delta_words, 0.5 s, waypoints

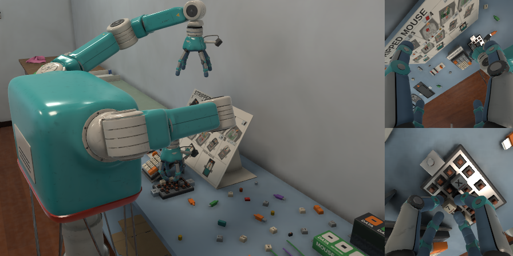R -70 664 1189, 1 100 0, -86 1 -51, 26, tips 0 -20 123, 20 0 123, 0 20 123, -20 0 123. L 9 296 1336, 0 100 0, 57 0 -82, 126, tips 0 73 123, 73 0 123, 0 -73 123, -73 0 123. Base. Camera 702, 0 37 93, 100 -1 0

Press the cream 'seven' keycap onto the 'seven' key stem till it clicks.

R up 15 near 1 close 14t500507500i492500500m500492500r508500500 L right 0 B500500500
